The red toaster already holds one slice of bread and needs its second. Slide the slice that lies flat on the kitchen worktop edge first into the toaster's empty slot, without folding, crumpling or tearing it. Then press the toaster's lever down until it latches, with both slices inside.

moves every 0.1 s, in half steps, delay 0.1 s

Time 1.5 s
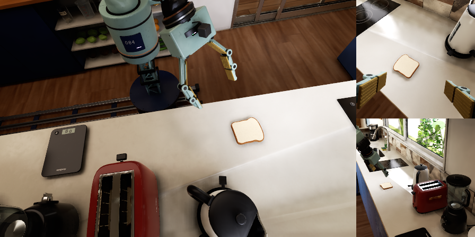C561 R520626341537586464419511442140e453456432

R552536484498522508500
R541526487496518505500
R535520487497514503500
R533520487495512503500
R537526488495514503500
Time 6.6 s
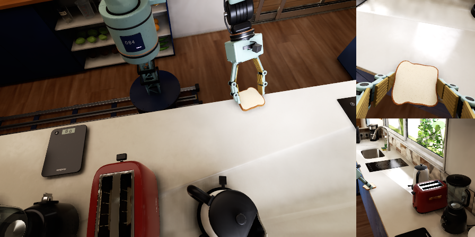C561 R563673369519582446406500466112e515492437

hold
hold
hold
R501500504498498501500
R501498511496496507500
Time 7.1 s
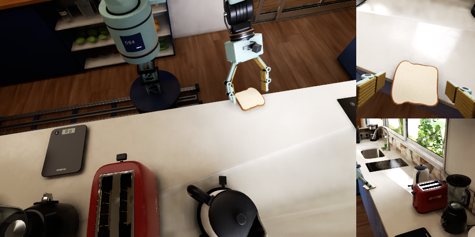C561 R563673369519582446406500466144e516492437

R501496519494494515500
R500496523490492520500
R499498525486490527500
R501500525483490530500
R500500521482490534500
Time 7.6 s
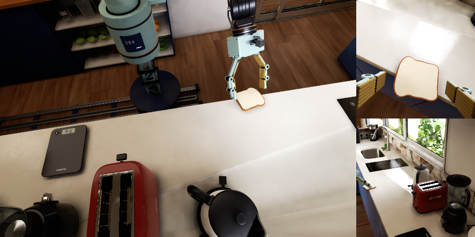C561 R563672374511580440410482460144e522493445

R500500515482490534500
R501502511482488534500
R502502509482488534500
R500504508482490534500
R501502511482490532500
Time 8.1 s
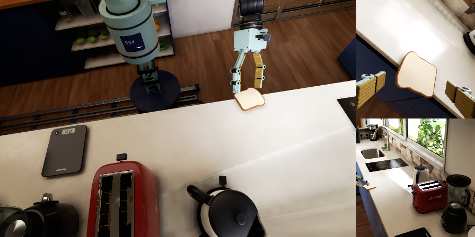C561 R563672377497572431423454456144e531499452

R499504512482488532500
R499502510482488532500
R500504508482488534500
R500504508482488534489
R500504508480488532500
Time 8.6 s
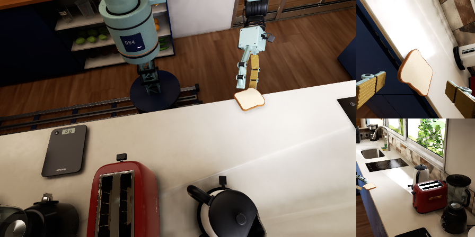C561 R563673380485557419448426457144e544513461

R500504506480488532468
R499506502482488532500
R501506498482488532468
R500506492480488532500
R501508490480488532471
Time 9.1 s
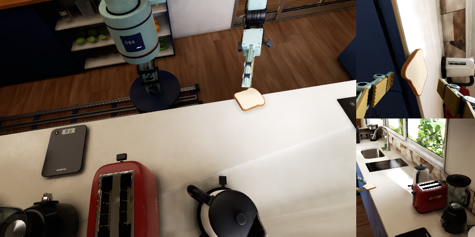C561 R563674380480540410477409465097e554527465

R499510489482488532500
R500508492482486532493
R500506492484488527500
R499504496489492518500
R499502496493496509500
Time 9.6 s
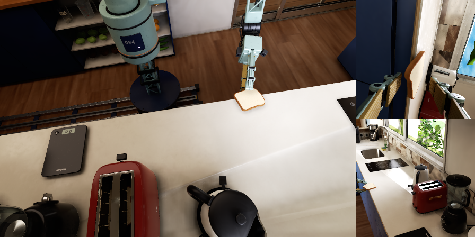C561 R563676378481523405503403476072e559540465

hold
hold
hold
R500500500500500500460
R500500500500500500460
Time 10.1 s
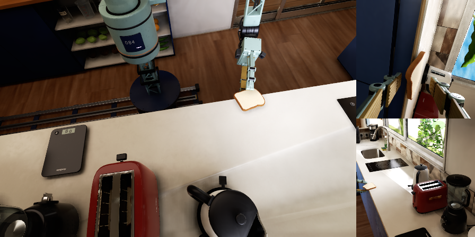C561 R563676378482519404507403479072e560543465

R500500500500500500460
R500500500500500500460
R500500500500500500460
R500500500500500500472
hold
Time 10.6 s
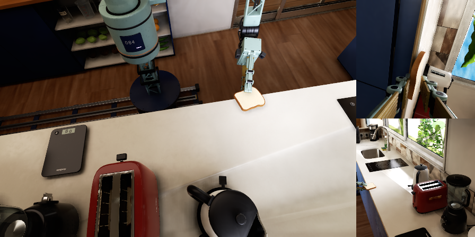C561 R563676378482519404507403479012e560543465

hold
R500498500
R499486496506500502500
R498470491513500506500
R496454484523500509500
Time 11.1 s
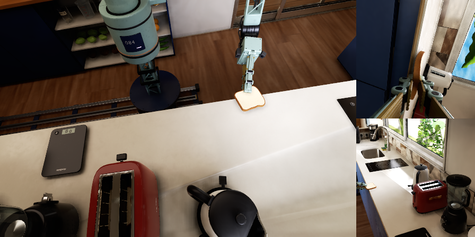C561 R562673377482523404509404475012e558538464

R497446480530500511500
R495442474535502510500
R494442471537502510500
R494446469536500512500
R495446467536500512500
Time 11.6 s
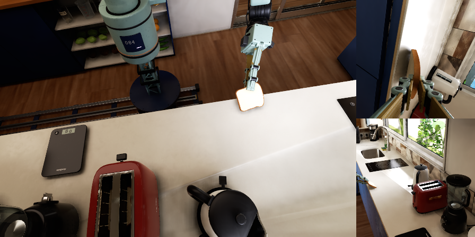C561 R561661371478544413518414452012e545515460

R494448463535500510500
R495450461533500509500
R493456467527500508500
R497466474521500506500
R496482484
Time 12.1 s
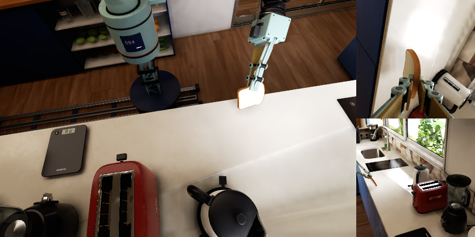C561 R560648363473564428525432431012e528495452

hold
R498502499499500502500
R500500500
hold
hold
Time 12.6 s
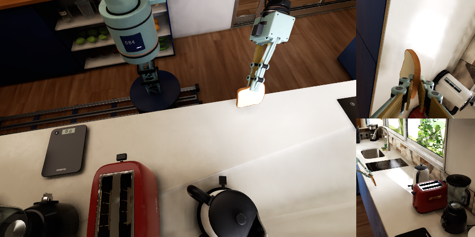C561 R559647361472566430526435429012e525493451

hold
hold
R481490486500494500500
R461480470502488501500
R435468452506482502500
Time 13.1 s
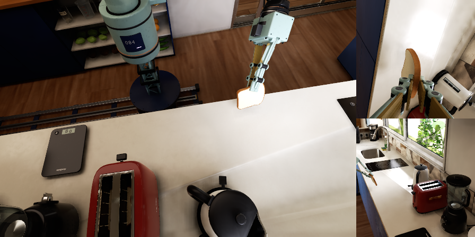C561 R557646360474565429528435430012e524492450

R426462446508478502500
R417458441508474500500
R413456440508474500500
R412456437510474501500
R412456437510474501500
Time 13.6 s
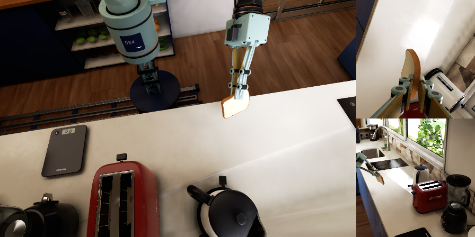C561 R537636345488569429543439433012e503477442

R411456439508472500500
R411456441508472502500
R411456441506474502500
R411456439506474502500
R408458442505472504500
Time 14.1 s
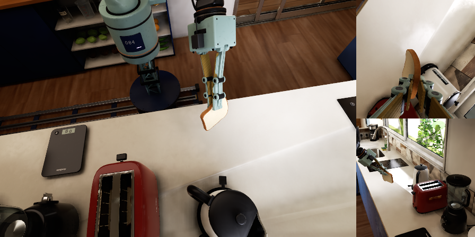C561 R515625329505574433560444442012e474463435

R408458442505472505500
R408456442504472507500
R410456443504472509500
R410458443503474511500
R412458444501474513500
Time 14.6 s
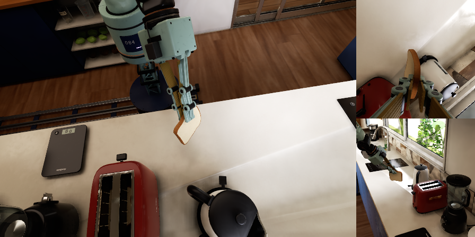C561 R491614315516578440576451458012e449455432

R413460440500474515500
R415462434499472516500
R418468429501472519500
R424472424500474521500
R428478417499474525500
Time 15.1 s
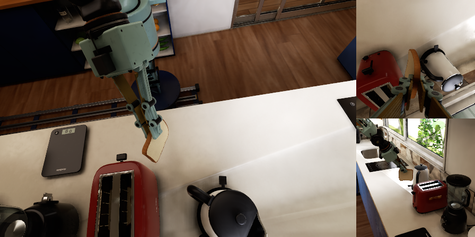C561 R469604298520582446591464478012e433454429

R432482410499474527500
R439490401498476529500
R446492397496476528500
R458498401496478528500
R466502409495482526500
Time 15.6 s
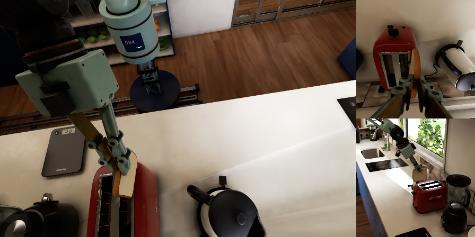C561 R453600274513586451599486501012e427462415

R479504427494486521500
R488502449494492515500
R496500472495496509500
R501500490
hold
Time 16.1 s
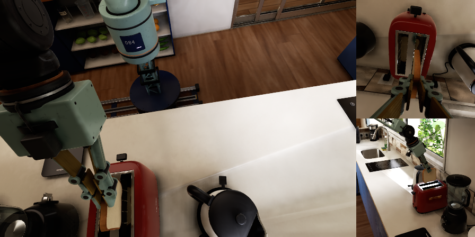C561 R449601260506587452599500512012e428471404

hold
hold
hold
hold
hold
